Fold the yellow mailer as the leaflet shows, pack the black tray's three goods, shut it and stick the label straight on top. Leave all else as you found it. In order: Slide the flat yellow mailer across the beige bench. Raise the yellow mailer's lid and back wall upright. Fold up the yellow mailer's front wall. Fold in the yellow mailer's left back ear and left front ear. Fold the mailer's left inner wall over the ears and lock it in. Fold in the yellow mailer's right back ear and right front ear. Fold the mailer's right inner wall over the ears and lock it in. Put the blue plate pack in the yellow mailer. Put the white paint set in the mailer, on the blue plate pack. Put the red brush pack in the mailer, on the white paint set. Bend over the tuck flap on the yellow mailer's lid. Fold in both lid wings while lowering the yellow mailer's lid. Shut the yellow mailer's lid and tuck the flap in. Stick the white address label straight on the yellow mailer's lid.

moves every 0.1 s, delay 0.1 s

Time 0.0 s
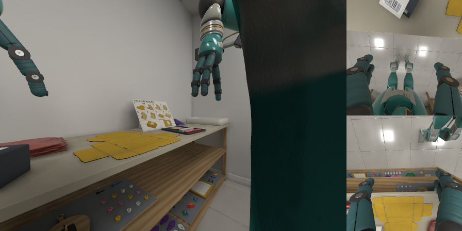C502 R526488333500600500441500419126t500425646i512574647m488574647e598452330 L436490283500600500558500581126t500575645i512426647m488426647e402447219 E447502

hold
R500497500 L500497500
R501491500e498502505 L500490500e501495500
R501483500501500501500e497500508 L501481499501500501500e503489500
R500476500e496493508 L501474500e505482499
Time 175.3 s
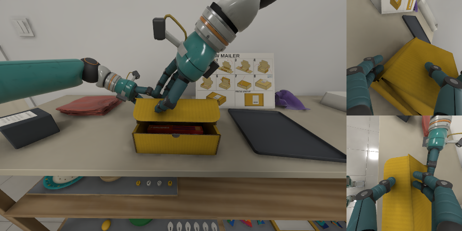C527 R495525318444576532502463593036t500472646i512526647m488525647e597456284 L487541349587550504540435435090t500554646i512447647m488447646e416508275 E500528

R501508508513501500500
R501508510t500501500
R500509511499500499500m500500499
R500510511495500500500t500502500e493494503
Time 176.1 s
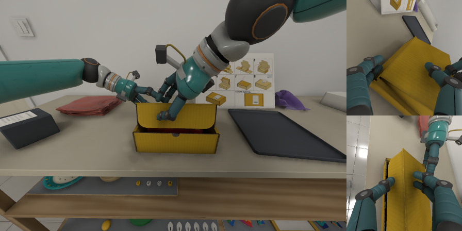C527 R495532323443573539502454589038t500471646i512526647m488527646e596462284 L487541349587550504540435435091t500554646i512447647m488445646e416507275 E500528

R501514496513501499500t500503499m500501501 Lm500504501
R501514495515501499500t500506499i500497500m500498500
R501512496514500500500t500507499i500496499m500495499 Lm500505501
R501508497511500500500t500506499i500496499 Lm500505500
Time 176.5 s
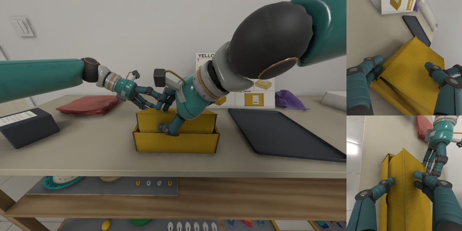C527 R495538320444565552502438579037t500472646i512525647m488529647e598475283 L487541349587550504540436435091t500554646i512447647m488445647e416507275 E500528

R501505499507501500500t500504499m500495499 Lm500505500
Lm500505500
Rt500502499
Rt500501500i500501500m500496499 Lm500505500
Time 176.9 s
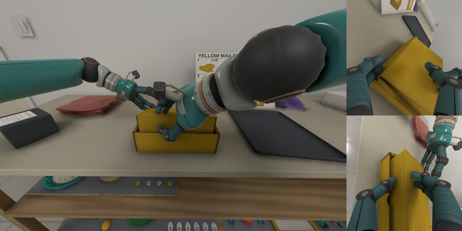C527 R495539319444560557502432573034t500474645i512522646m488528647e599482282 L487541349587550504540436435090t500554646i512447647m488446647e416507275 E500528

Rt500500501i500502500m500497499
R500500501497500499500m500498499
R498498501492500499500i500502501
R497496501487500500500t500501500 Lm500506501
R496495500483500501500t500501499e492470507
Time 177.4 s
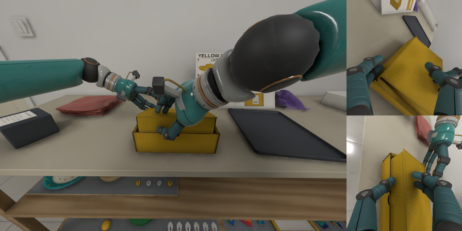C527 R495539319444565552501438579037t500472646i512524646m488528646e599479283 L487541349587550504540436435090t500554646i512447647m488447646e416507275 E500528

R496494499482500500500m500499500
R496495499481500500500t500502499i500499500m500498500 Lm500503500
R497496500481500501500t500499500i500501500m500499501
R499498500481500501500t500499500m500497501 Lm500501500
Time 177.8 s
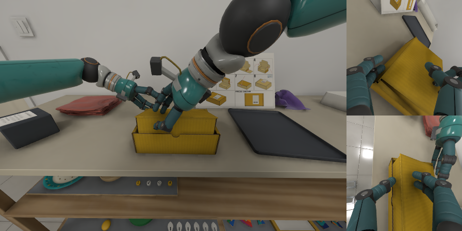C527 R493537318444575535502459591036t500473645i512525647m488528646e595466285 L487541349587550504540435435088t500554646i512447647m488450647e416507275 E500528

R499500499486500500500 Lm500499500
R499501499
Rm500495499 Lm500499500
L500500500m500498500
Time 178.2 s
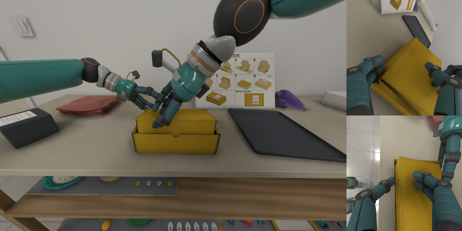C527 R493536318444580521503476597037t500473645i512526647m488528647e592459286 L487541349587550504540435435089t500554646i512447647m488449647e416507275 E500528

R500500500500500500500m500494499
Lm500498500
Rm500495499
Rm500496499
Rm500496499
R500501499
R500502498
R500503497496500500500 L501500499
R500505498490500500500
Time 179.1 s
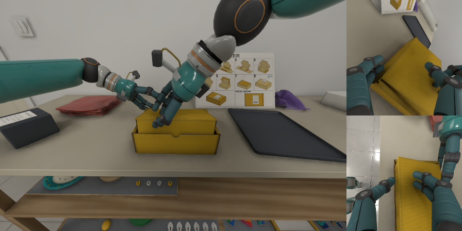C527 R493536318444580521503476597036t500473645i512526647m488526647e592459286 L487541349587550504540435435090t500554646i512447647m488448647e416507275 E500528

R500506500487500500500
R499508499487500501500
R499510498490500501500
R500510498
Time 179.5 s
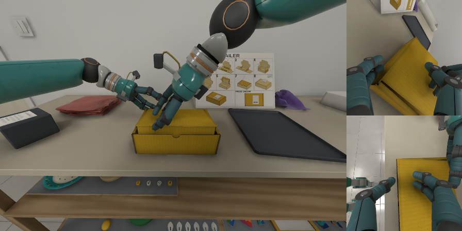C527 R493538317443582508503493600036t500473645i512526647m488526646e591463287 L487541348587550504540435435090t500554646i512447647m488448647e415508275 E500528

R500508498e498503501
R500505499e498500501
Re499500500
Rm500498500
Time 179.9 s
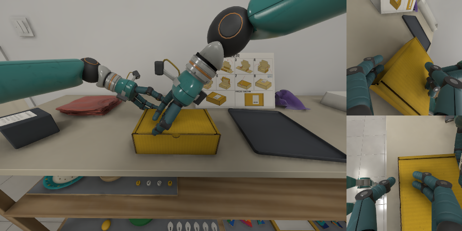C527 R493541317443582504503496600036t500473645i512526647m488525646e590465287 L487541348587550504540435435090t500554646i512447647m488448647e415508275 E500528

hold
Rm500499500
hold
Rm500501500
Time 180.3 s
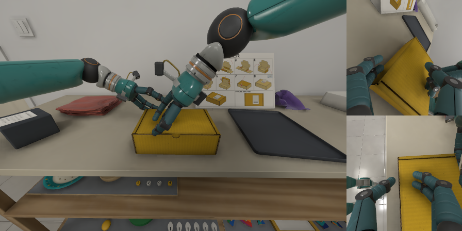C527 R493542316443582504503496600036t500473645i512526647m488525646e590465287 L487541348587550504540435435090t500554646i512447647m488448647e416508275 E500528

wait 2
R500502500
R500504500m500501501
R500506500 L500501500
R500507500m500502501
R500507501
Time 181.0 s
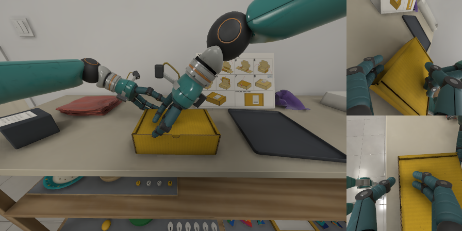C527 R493543316443582505503496600036t500473645i512526647m488525646e590466287 L487541348587550504540435435090t500554646i512447647m488448647e416508275 E500528

R500508500
R500500500
Rm500504502
Rm500504502
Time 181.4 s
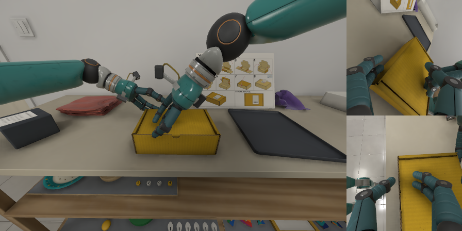C527 R493543317443582505503496600036t500473645i512526647m488525646e590466287 L488541348587550504540435435090t500554646i512447647m488448647e416508275 E500528

hold
hold
Rm500504502
R501500500m500504502 L499500501
R502493499m500505501 L493498505
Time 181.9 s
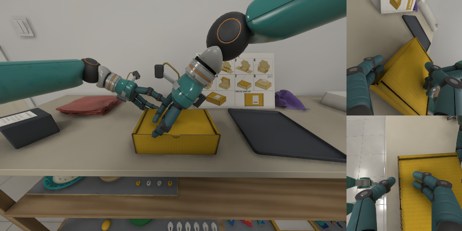C527 R493543316443582504503496600036t500473645i512526647m488525647e590466287 L487541348587550504540435435090t500554646i512447647m488448647e416508275 E500528

R505484499 L486494509
R512476500500500501500m500500499 L479484509
R519475499500500502500t500504500i500496500m500493499 L475476506
R530478500500500504500i500495500 L473470502502501502500
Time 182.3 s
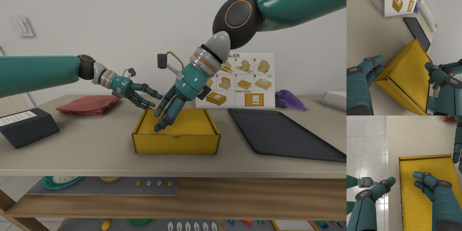C527 R496537316443582504503497600038t500473645i512526647m488529648e594463286 L482538351587550504540435435090t500554646i512447647m488448647e415505276 E500528

R539483501499501506500t500505500i500495500m500494499e539499477 L474470499505502504500t500496500i500504500m500503500
R548489503499501507500t500505500i500495500m500494500e543504471 L477474498510504506500t500488500i500511500m500511500
R553492504500501508500t500504500i500495500m500494500e544509467 L479481497514506509500i500511500
R556494504500502508500t500504500i500495500e541511464 L481492498519507513500t500491500i500512500m500511500
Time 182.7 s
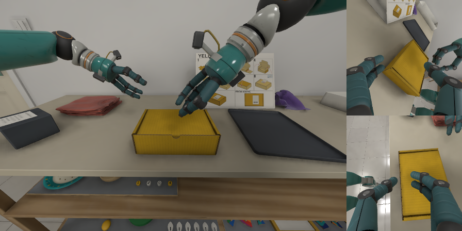C527 R512529317436577505504497600026t500478645i512521647m488522647e610462276 L470525351584554506541444429082t500550646i512451647m488451647e407498275 E500528

R557494504500502508500t500504500i500495500m500494500e536511463 L483499499523509515500i500512500m500512500
R557493505500501509500t500504500i500495500m500494500e530508464 L484501500524510516500t500497500i500512500m500512500
R556496504499501509500t500504500i500495500m500494500 L485506499524509516500t500495500i500512500m500512500
R553495504500501508500t500504500i500495500m500494500 L485505499525509516500t500489500i500512500m500512500
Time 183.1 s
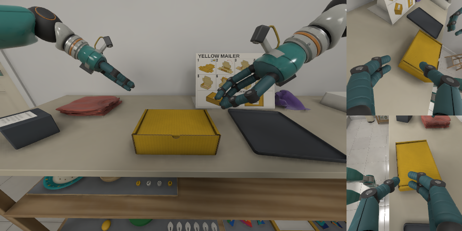C527 R537526318427568506507499600015t500483645i512515647m488515647e626467260 L462524351571568516540479411059t500541646i512465647m488465647e398495271 E500528

R548495503500501507500t500504500i500495500m500494500 L484505499525510517500t500488500i500506500m500506500
R535496503500501505500t500504500i500495500m500494500 L484505499525510517500t500488500i500505500m500505500
R522498502500500503500t500504501i500495500m500494500 L485505500524509517500t500496499i500505499m500505499
R511500501500500502500t500504501i500495500 L484505500524509516500t500487496i500513497m500513497
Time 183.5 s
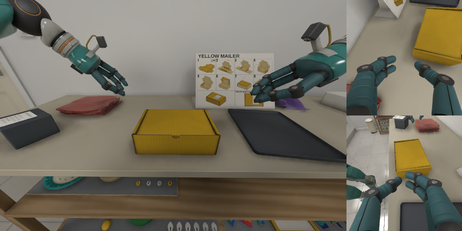C527 R557523320420560507509500600005t500487645i512509647m488508647e633469250 L455526351556575535525524406037t500529646i512475647m488475647e390495265 E500528

Rt500505500 L484505499525510516500t500495499i500503499m500504499e481498481
Rt500502499i500498499m500498499 L484506498525510517500t500488497i500507498m500507498
Rt500509496i500493497m500493497 L484506499525509517500t500503502i500494502m500494502
Rt500519489i500485492m500485492 L485506499523509515500m500494501
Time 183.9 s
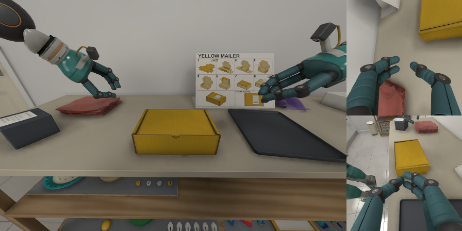C527 R560523320419558507509500600000t500492646i512505647m488504647e634469249 L449528351545572553505557418021t500521644i512482645m488483645e382494256 E500528

Rt500527483i500478488m500478488 L487505499521508514500
Rt500521487i500483491m500483490 L490504500516506511500i500497500
Rt500513493i500489495m500489494 L493503500510504507500
Rt500506496i500495497m500495497 L497501500505502503500
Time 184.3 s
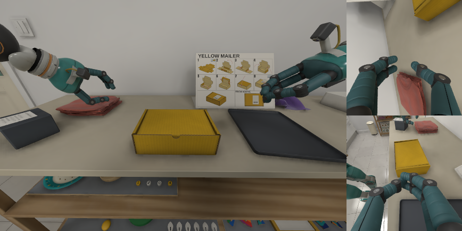C527 R560523320419559507509500600000t500498643i512500645m488500645e634469249 L442530351537560571477580445029t500523646i512477647m488477646e377496248 E500528

Rt500500499i500500499m500500499
Rt500497501i500502501m500502501
Ri500502501
hold
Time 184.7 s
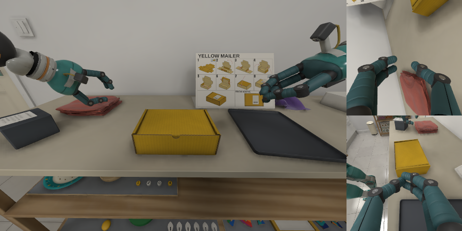C527 R560523320419559507509500600000t500494644i512503646m488503646e634469249 L441530351536557573474582449030t500524646i512477646m488477646e377496247 E500528

Rt500499500 B499502500
B497505500
R499499500 B494509500
B491513500
B489517500
